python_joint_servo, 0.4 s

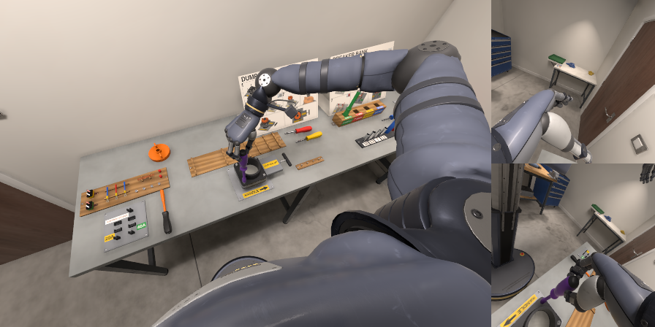R joints 91 49 -109 99 132 -59 -78, 440 -149 1129, -8 5 -100, -33 94 8, 20, tips 15 29 124, 24 65 125, 6 63 125, -11 43 56, -22 42 51. L joints -1 139 22 138 -97 103 14, 398 404 1463, 74 40 -54, 48 -88 0, 96, tips 15 12 123, 21 -106 124, 4 -106 125, -13 -107 122, -28 -104 102. Torso joints 916. Base. Head -22 57. Camera 114 -26 1614, 50 -21 -84, -38 -92 0
right.servo_j([1.585, 0.863, -1.908, 1.723, 2.299, -1.031, -1.363])
right.gripper.move(0.020)
right.move_thumb(0.015, 0.029, 0.124)
right.move_index(0.024, 0.065, 0.125)
right.move_middle(0.006, 0.063, 0.125)
right.move_ring(-0.011, 0.043, 0.056)
right.move_little(-0.022, 0.042, 0.051)
left.servo_j([-0.024, 2.424, 0.389, 2.411, -1.689, 1.791, 0.241])
left.gripper.move(0.096)
left.move_thumb(0.015, 0.012, 0.123)
left.move_index(0.021, -0.106, 0.124)
left.move_middle(0.004, -0.106, 0.125)
left.move_ring(-0.013, -0.107, 0.122)
left.move_little(-0.028, -0.104, 0.102)
torso.move(0.916)
base.move(0.000, 0.000, 0.000)
head.move(-0.390, 1.000)

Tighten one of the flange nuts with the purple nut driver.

right.servo_j([1.733, 1.015, -2.128, 1.996, 1.978, -0.524, -0.643])
right.gripper.move(0.006)
right.move_thumb(0.019, 0.056, 0.114)
right.move_index(0.021, 0.047, 0.119)
right.move_middle(0.006, 0.055, 0.123)
right.move_ring(-0.010, 0.043, 0.057)
left.servo_j([-0.035, 2.424, 0.385, 2.403, -1.697, 1.786, 0.239])
head.move(-0.388, 0.998)
